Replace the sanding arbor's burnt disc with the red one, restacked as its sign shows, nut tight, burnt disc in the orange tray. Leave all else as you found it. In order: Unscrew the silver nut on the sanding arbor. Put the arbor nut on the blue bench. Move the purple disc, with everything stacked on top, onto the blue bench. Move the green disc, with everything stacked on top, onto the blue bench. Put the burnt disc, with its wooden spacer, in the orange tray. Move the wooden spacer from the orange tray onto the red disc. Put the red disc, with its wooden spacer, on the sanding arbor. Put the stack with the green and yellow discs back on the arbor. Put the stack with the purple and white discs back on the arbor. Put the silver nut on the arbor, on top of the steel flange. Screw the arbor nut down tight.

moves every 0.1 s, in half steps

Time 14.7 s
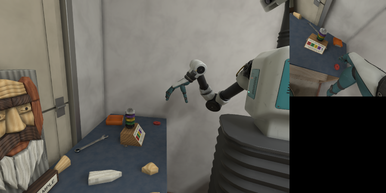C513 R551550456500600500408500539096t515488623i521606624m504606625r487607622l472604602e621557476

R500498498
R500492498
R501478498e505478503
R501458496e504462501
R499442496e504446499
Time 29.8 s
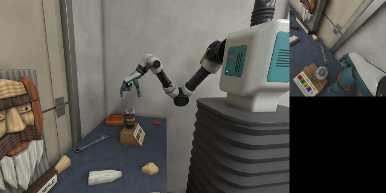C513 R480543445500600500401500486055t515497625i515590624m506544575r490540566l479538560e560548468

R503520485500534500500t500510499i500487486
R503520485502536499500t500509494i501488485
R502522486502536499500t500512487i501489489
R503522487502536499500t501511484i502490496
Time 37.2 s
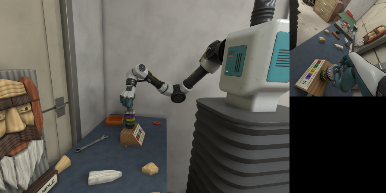C513 R481563439497600502475501403011t517528607i518564608m506544564r490542556l478541551e558544473

R502498499497620495500t501499500i500503500m500500506r500499506l500499504
R502496499496620497500t501501500m500500506r500500504
R503496496498614501500i500499500m500499505r500499503l500500502
R504496498500608500500t500501500m500499504r500500502
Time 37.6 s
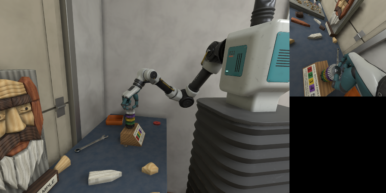C513 R481563439500600500413500450013t517527606i518567608m506544572r490540562l478540555e569552468

R504498498500604500500r500500502
R502498499500604500500r500500502l501500502
R503500496501604497500r500500502
R503500496499608498500r500500502
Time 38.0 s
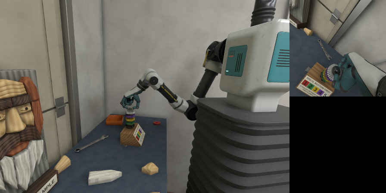C513 R482562440499600498402500518012t517527607i517566608m506543574r490540564l479540558e570561437

R504500495499614498500l500500502
R504498495498618501500
R504498494498620501500
R502498495497620504500
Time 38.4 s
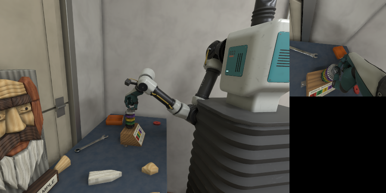C513 R482563439497600497443501582012t517527607i517566608m506543574r490540566l478539559e564558416

R502498495498612505500
R502496495500572504500
hold
hold
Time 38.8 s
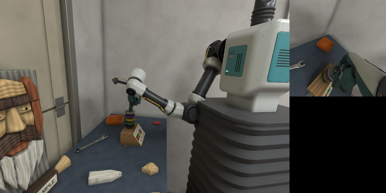C513 R482563439493600499492500600012t517527607i517566608m506543574r490540566l478540560e557554411

R504496498500500500500
hold
hold
hold
R501498497500496500500t500505500i500495500
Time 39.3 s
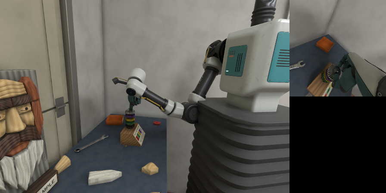C513 R482563439493600499493500600012t517527607i517566608m506543574r490540566l478540560e557554411

R499498498499490498500
R502496499501478497500i501495500
R502496499501464497500t500502500i501495500
R502498499501446497500i501495500
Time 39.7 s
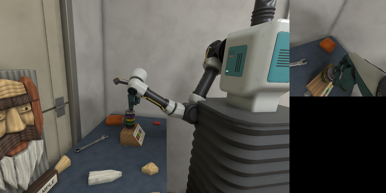C513 R482563439495600498479500598005t518532607i518561608m506543574r490540566l478540560e559555412

R500498500502426495500t500498499i500498499
R502498499504406495500t500502498i500496497m500500498r500501498l501500498
R500498500504392495500t501506496i501493495m500500497r500500497
R500496500504386498500m500500497r500500497l501500497
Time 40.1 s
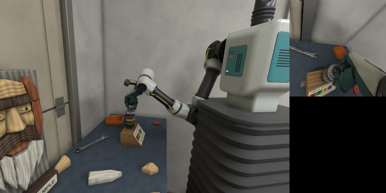C513 R482563439499600498428501570004t518532606i518560607m507543572r490540564l479540558e566559418

R499496498504384498500t501508497i502491496m500500497r500500497
R499496498503392501500m500500497r500500497l500500498
R499496498500396500500m500500497r500500497l500500498
R500496496500400500500m500500497r500500497l500500498
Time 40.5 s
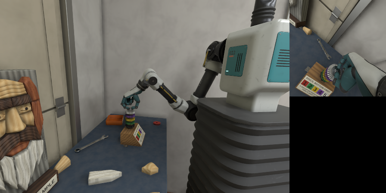C513 R481563440500600500400500502004t518533606i519560608m507543568r490540561l479540555e570560443

R500496496500398500500
R500498496500396500500m500500497r500501498l500501498
R500498496500392500500
R502498495501386502500
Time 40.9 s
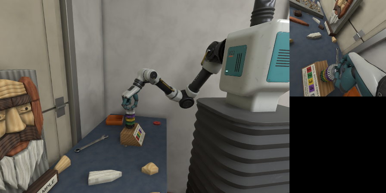C513 R481563439500600502423501436004t517533606i519560608m507543565r490540558l479541553e567549471

R502498495502382504500m500501498r500501498l500501498
R503498496503380505500
R503496496501382506500
R503496496499394507500m500501500r499502499
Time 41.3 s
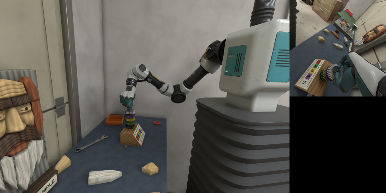C513 R481563439495600501492501400004t517533606i519560608m507544563r490541556l478541551e554543471

R503496496498434505500
hold
R504496498500496500500
hold
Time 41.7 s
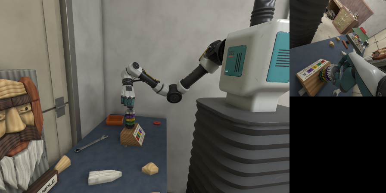C513 R481562439493600499522500402004t517533606i519560608m507545563r490543556l478542551e549542466

hold
hold
hold
R502498499500512500500t501505497i500494497
R502498499502524499500t500501499i500498499
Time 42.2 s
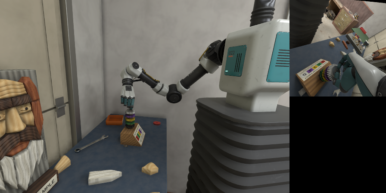C513 R481563439494600499520500402004t517533606i519560608m507545563r490543556l478542551e549542467

R502498499501550497500t500498500i500501500
R502498499500574496500t500496500i500504500
R503498501499598494500t500494501i500507500m500500501r500500501l500500501
R503496501499612494500t500495500i499506500m500499505r500498504l500499504
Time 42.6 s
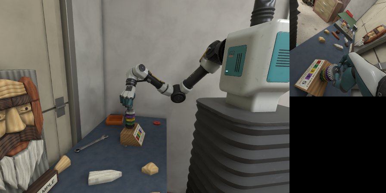C513 R481563439497600501475501403010t517529607i518564608m507545563r490543556l478542551e558544473

R503496501498620496500t500498500i499503500m500500506r500499503l500499503
R502496499497620499500m500500506r500498506l501498505
R503498496497614499500t500501500m500500505l501500503
R503498496500606500500m500499505r500500504l500500503
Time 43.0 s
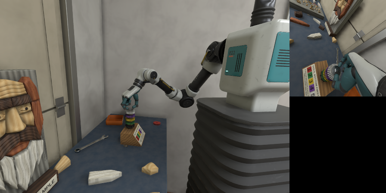C513 R481563440500600500413500451014t517527607i517567608m507545571r490540562l478540557e569552468

R501498497500602500500r500500502l500500502
R502498499500604500500r500500502
R504498498499604498500r500500502
R505500497499610498500r500500502l501500501
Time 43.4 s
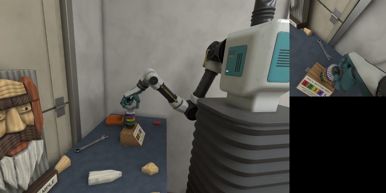C513 R481562440499600498402500518013t517527607i517567608m507544574r490540565l478540558e570561438

R504500495499612498500
R504498494500618500500l501499501
R504496494498620501500
R503498492497622504500
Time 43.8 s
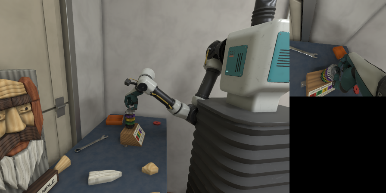C513 R482563439497600497444501583013t517527607i517567608m507544574r490540566l479539560e564558416

R502498495498610505500
R500496496500572504500
R501496497501530502500
hold
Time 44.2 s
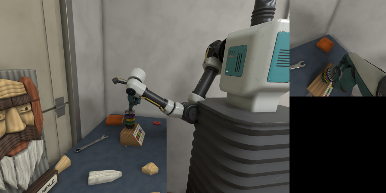C513 R482563439493600499492500600013t517527607i517567608m507544574r490540566l479539560e557554412

hold
hold
hold
hold
R501496497500496500500t500505500i500495500
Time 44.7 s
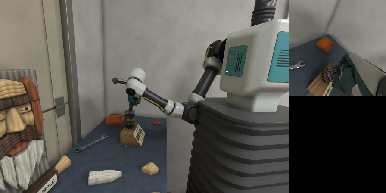C513 R482563439493600499493500600013t517527607i517567608m507544574r490540566l479539560e556554411

R502496499500490500500
R504496498499478498500i500495500
R502498499501464497500i501495500
R502498499502444495500t500501500i501495500
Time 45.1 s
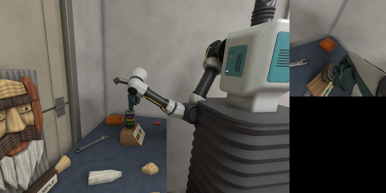C513 R482563439494600498479501598005t517532607i518561608m507544574r490540566l479539560e558555412

R502498499502426495500t500497499i500499499
R502498499503408496500t500501498i500497497m500500499r500500499l500500499
R500498500503392496500t501505497i501494496m500500497r500500497l500500497
R499496498504386498500t501507497i502492496l501500497
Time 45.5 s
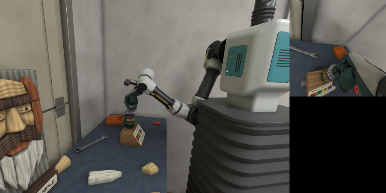C513 R482563439499600498428501569005t517532605i518560607m507544573r490540565l479539559e566559419

R499496498504386500500m500500497r500500497
R499496498503390501500t501507497i502490496m500500497r500500497l501501497
R498496496502398499500m500500497
R498496496500400500500m500500497r500500497l500500498
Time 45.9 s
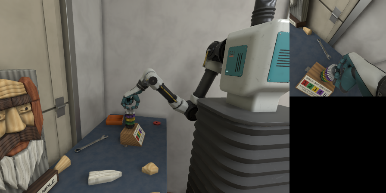C513 R481563440500600500400500502004t517533606i519560608m507544569r490540561l479540555e569560444

R500498496500398500500m500500497r500500497l500500498
R500498496500396500500
R502498495500390500500m500500497r500501497l500501498
R502498495501386502500
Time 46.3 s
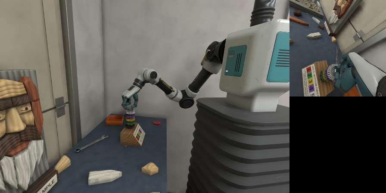C513 R481562439500600502423501436004t517533606i519560608m507544565r490540558l479540553e567549471

R502498495502382504500
R502498495502382504500m500501498r500501499l500501499
R503498496501380506500
R504498496499394507500
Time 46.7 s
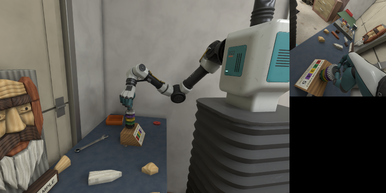C513 R481562439495600501493501400004t517533606i519560608m507545563r490541557l478541551e554543471

R503498496498434505500t502507496r499501499
hold
R504498498
hold
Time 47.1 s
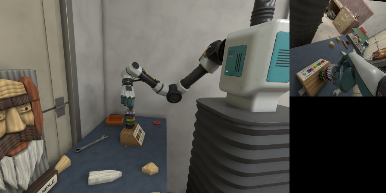C513 R481562439493600499522500402004t517533606i519560608m507545562r490542556l478541551e548542466

Rt502506497i501492496r500501500
R504498498500508500500t501503498i500496498
R504498498502518499500t500499500i500501500r500499500
R502498499501542497500t500497500i500503500r500499500
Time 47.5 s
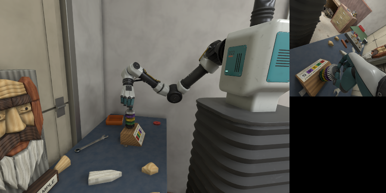C513 R481562439494600500515500401005t517532606i519560608m507545562r490542556l478541551e549542467

R502498499500568496500t500495502i500505500
R503498501499592494500t500494501i499506500m500499504r500499502l500499502
R503496501499608494500t501497500m500498507r500499506l501498505
R503496501498618496500i499502500m500498507l500499504
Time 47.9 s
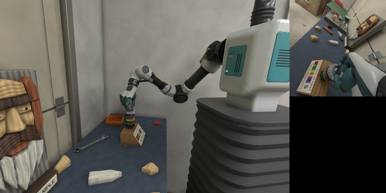C513 R481563439499600502453501412013t517527607i518567608m507543568r490541560l478540554e560544474

R502496499496622497500t500501499m500500506
R503498496497616499500m500501505r500500502l500500502
R501498497500610500500r500500502
R501498497500604500500r500500502
